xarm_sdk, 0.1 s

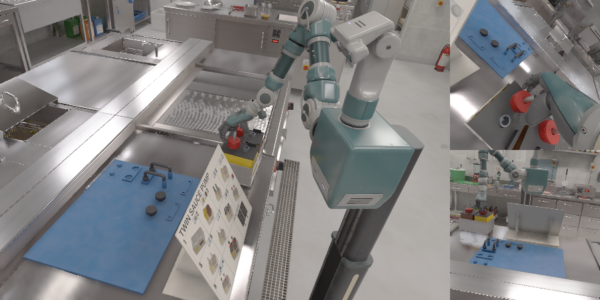R 275 -421 177, 0 1 -100, 99 -13 -1, 61, tips 15 9 124, 23 84 125, 6 85 125, -10 40 66, -22 39 60. Base. Camera 475 683 892, -12 -82 -57, -99 10 8
arm.set_servo_cartesian([274.9, -420.9, 176.8, -179.7, -0.4, 82.3])
arm.set_gripper_position(541)
arm.move_thumb(15.0, 8.7, 124.4)
arm.move_index(23.5, 84.2, 125.1)
arm.move_middle(5.9, 85.5, 125.4)
arm.move_ring(-9.9, 40.4, 66.2)
arm.move_little(-21.6, 39.2, 59.7)
base.move(0.0, 0.0, 0.0)

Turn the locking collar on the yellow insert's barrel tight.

arm.set_servo_cartesian([274.9, -421.7, 177.5, -179.6, -0.5, 91.8])
arm.move_thumb(15.1, 8.8, 124.4)
arm.move_index(23.9, 84.8, 125.1)
arm.move_middle(5.8, 85.4, 125.4)
arm.move_ring(-9.9, 40.4, 66.3)
arm.move_little(-21.4, 39.3, 59.8)
base.move(0.1, 0.1, 0.0)
